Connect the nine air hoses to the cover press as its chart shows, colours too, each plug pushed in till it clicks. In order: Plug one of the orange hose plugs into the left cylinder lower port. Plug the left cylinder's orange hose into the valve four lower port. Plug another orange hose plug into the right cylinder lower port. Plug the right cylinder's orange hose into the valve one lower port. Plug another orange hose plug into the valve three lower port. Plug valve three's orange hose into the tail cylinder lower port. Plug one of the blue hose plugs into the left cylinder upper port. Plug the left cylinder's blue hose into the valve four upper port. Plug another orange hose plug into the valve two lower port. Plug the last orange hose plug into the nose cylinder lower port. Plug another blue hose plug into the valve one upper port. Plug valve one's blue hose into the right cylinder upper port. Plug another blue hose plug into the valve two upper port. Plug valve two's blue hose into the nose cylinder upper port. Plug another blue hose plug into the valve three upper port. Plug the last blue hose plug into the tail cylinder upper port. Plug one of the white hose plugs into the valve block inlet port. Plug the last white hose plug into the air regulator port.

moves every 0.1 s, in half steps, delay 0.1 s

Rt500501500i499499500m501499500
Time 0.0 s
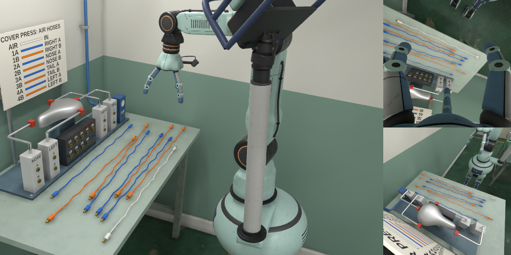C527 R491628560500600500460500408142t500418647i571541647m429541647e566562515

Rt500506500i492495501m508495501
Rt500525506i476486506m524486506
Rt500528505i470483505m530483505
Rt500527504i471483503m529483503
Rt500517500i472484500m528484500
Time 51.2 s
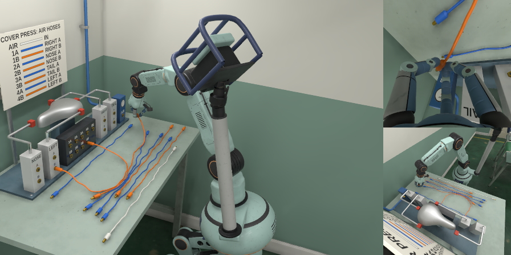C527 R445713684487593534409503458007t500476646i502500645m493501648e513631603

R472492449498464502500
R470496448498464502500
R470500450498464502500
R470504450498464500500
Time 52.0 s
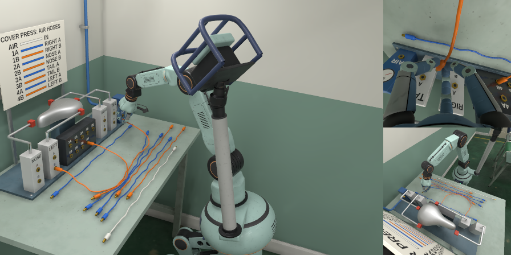C527 R432713661471593521444501417007t500476646i502500645m493501648e515627597

R471534469498466502500
R473536477500472502500
R478536484500482500500
R482534489498490500500
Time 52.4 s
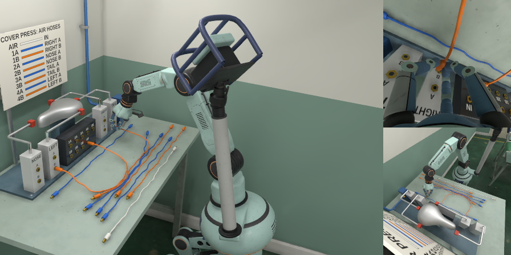C527 R425720654466593512466500406007t500476646i502500645m493501648e511630598

R487526496
R494516499
R498506500
hold
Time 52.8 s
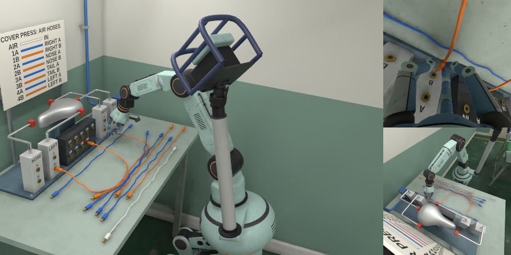C527 R422726653466593510471499404007t500476646i502500645m493501648e508632600

hold
hold
hold
R496492501502500500500
R491486505504500501500
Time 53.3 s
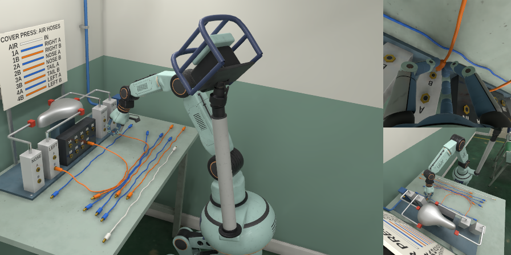C527 R422726653466593510471499404007t500476646i502500645m493501648e508632600

R489490504
R487498504
R487500504
R489500504
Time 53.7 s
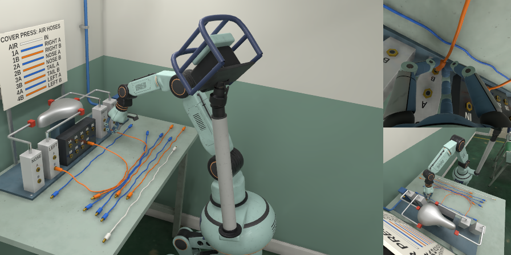C527 R419724654465593511471501404007t500476646i502500645m493501648e507633600

R491500505
R489500504
R487502504
R485502504t500520491i475487479m531485475
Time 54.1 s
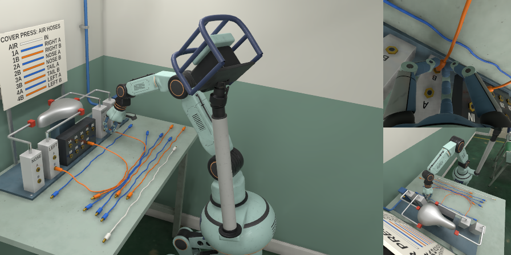C527 R418724654466593511471500404007t500476646i503500645m493501648e506634601

R483502505t500523489i472485475m533484471
R485502506t500525486i470484471m536483467
R487502504t500525487
Rm535483468
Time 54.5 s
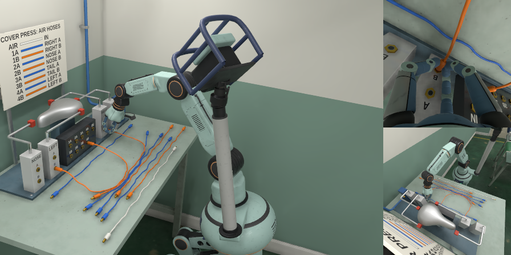C527 R416724655466593511470500405006t500476645i503500645m494501647e504636602

R491502503i469484471
R494500501
hold
R494502501
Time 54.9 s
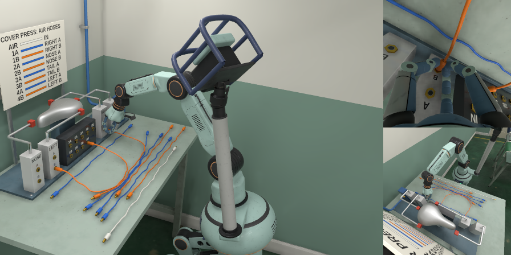C527 R416724655466593511470501405006t500476645i503500645m494501647e505635602

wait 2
Rt500488500i503504501m501502498
Rt500485499i504504501m499503499
hold
Rt500490501
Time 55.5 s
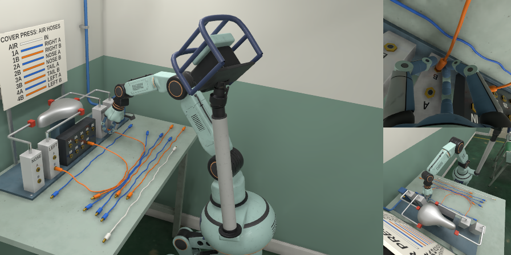C527 R416725655465593511470501404016t500466645i507502646m493503647e504635602

Rt500501501m499502500
Rt500505501
Rt500507500m498502500
Rm497501501
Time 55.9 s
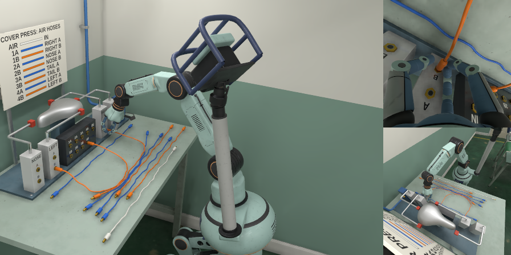C527 R416725655465593511471500404019t500465646i508504647m494505646e505635602

Rt500502500m497500501
Rm496499501
Rm496498501
Rm497497501
Rt500503501i496498500m504498500
R504500499500498502500
R513500496501492506500t500503501i496498500
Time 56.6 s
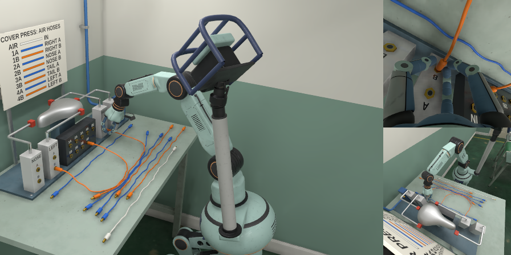C527 R416725655465593511471501404016t500468646i507504647m492504647e505635602

R519500495502488511500t500504500
R523500496504484513500t500505500m503499499
R520500499504482515500t500505500
R514500500502484514500t500505500
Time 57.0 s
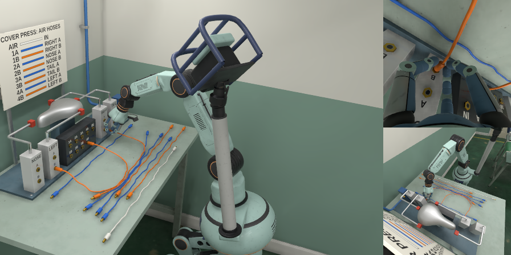C527 R419725654457590510479501402012t500473646i506503648m493503648e509632600

R508500501501490508500t500507498i488494493m513494493
Rt500517492i476487481m525487481
Rt500504500i498500499m503500499
R500500502t500497502i495500500m505500500
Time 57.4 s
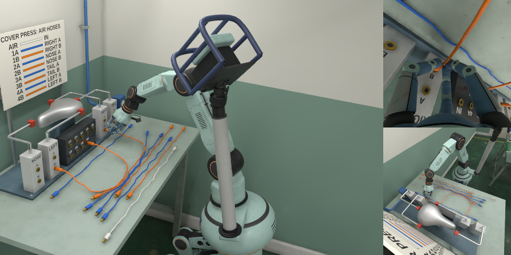C527 R421724654451587507487500401004t500481645i505500647m495500647e511630600

R495500503t500502500i491499496m509498495
R491500503t500504498i489496494m511496494
R487500504t500505498i488496493
R483500505m510495495
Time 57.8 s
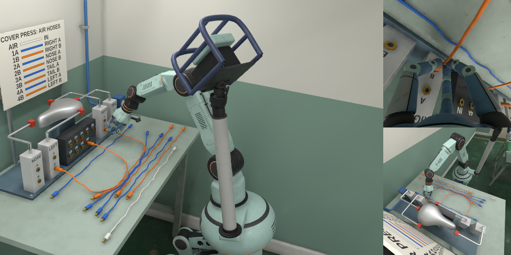C527 R420724654451587507487500401004t500481646i507501648m496501647e511631600

R475502506
R468502507
R470504507
R473504506
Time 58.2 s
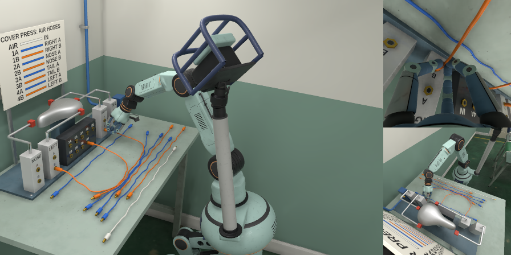C527 R418724655451587507486500401004t500482645i509501648m498503647e509632601

hold
Rt500505499i483494492m507492494
Rt500506498i482493491m508491493
R492506501t500507498i480492490m509491493
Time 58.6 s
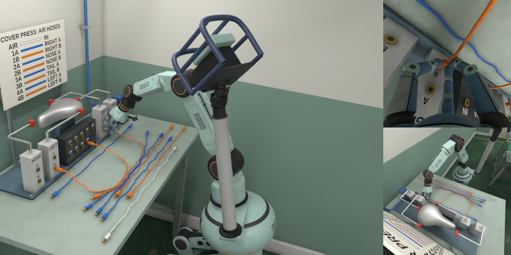C527 R416724656451587507486500401008t500480646i511503650m500504647e508633602

R507506497t500508497i479492489m510490492
R521504493t500509497i478491488m511490491
R519504493t500510496i478491487m513490490
Rt500511495i480491487m517490488
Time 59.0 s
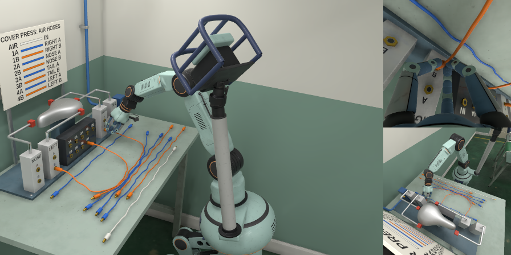C527 R418724655450587507487501401005t500480646i507501648m496502648e510632601

Rt500506498i485495491m513493492
R502504500t500506498i484495491m514493491
R502504500500500500500t500491500i500504498m499501498
Rt500486499i501504499m497503499
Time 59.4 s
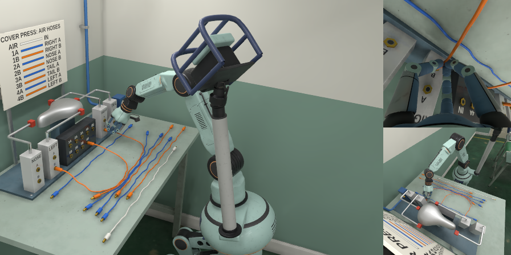C527 R419724655450587507487500401003t500483645i506500648m496501647e511631600

Rt500488497
Rt500486500
Rt500494502
Rt500497503
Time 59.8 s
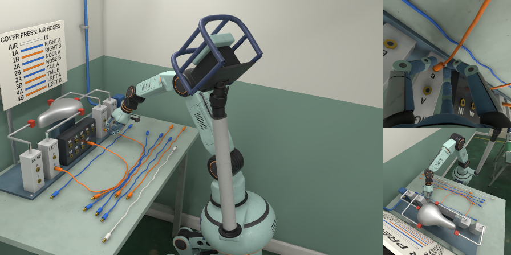C527 R419724655450587507487500401017t500467644i508503647m493504647e511631601

hold
Rt500501501
hold
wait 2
R505490497
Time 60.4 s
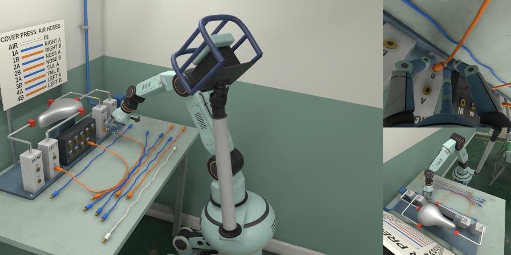C527 R419724655450587507487500401018t500466646i508504647m492504647e511631601

R510482491
R518474477500498500500
R525470459500494500500
R525472433500486498500
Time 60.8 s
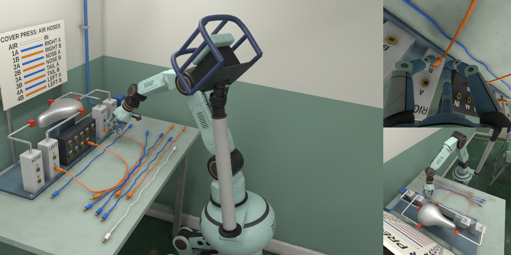C527 R422720651450586506488501401018t500466646i508504647m492504647e513629598

R521480410501478496500
R516486399501474494500
R515490397501472494500
R511494396501474496500
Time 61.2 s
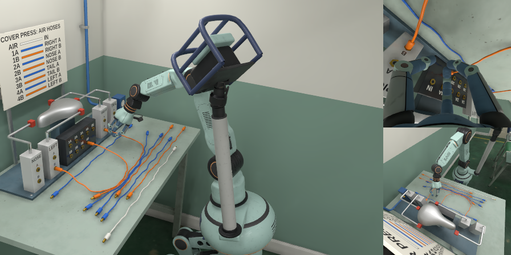C527 R427716631452588500504502400018t500466646i508504647m492504647e521622589

R509496396501474496500
R507498396499474496500
R507500396499472496500
R505502397501472496500
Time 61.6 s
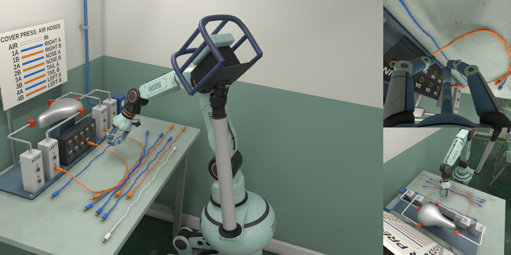C527 R429715608455589491524502403018t500466646i508504647m492504647e527619583

R503504397503474496500
R505506397503474496500
R505508395501474496500
R503508397500474498500
